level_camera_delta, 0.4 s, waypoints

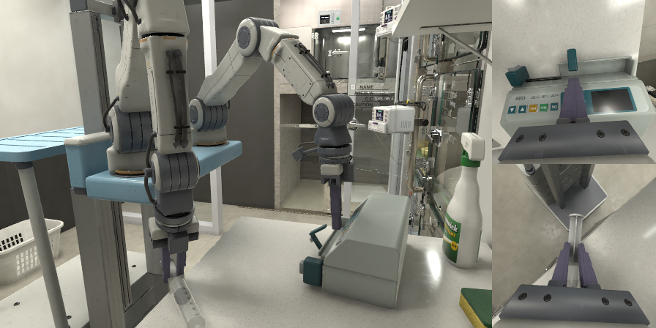R -150 354 596, -14 94 31, 91 0 41, 15. L 191 295 692, 6 100 -3, 47 -1 88, 0. Camera 375, -1 22 97, 100 2 0

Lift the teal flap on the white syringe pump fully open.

R516441510500500500497 L463513520500500500501
